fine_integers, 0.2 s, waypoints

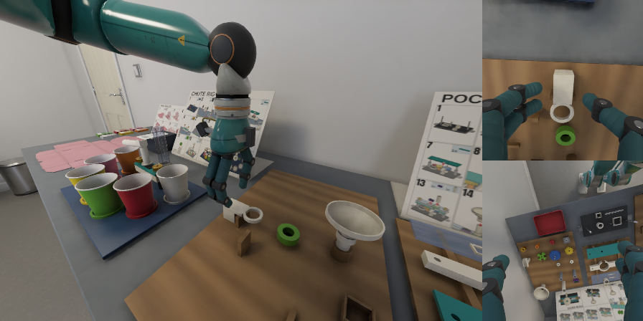R 284 -331 370, 0 0 -100, 0 100 0, 126, tips 0 -75 146, 12 74 147, -12 74 147. L 354 275 83, 0 0 -100, 98 19 0, 48, tips 0 33 145, 12 -32 147, -12 -33 146. Base. Head 46 24. Camera 172 66 271, 64 66 -41, 72 -70 0
28447,-33142,36984,13,-31411,63,12610,0,-7491,14558,1152,7366,14673,-1152,7366,14673,35440,27495,8266,-20020,-24179,-34,4811,0,3278,14499,1151,-3221,14652,-1152,-3265,14617,0,0,0,8002,4193

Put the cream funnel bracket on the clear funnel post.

28466,-33164,36960,12,-31405,58,12610,0,-7487,14560,1152,7360,14675,-1151,7360,14675,35442,27494,7866,-20015,-24214,-44,4846,0,3333,14479,1152,-3252,14657,-1152,-3295,14606,6,-1,0,7998,4193
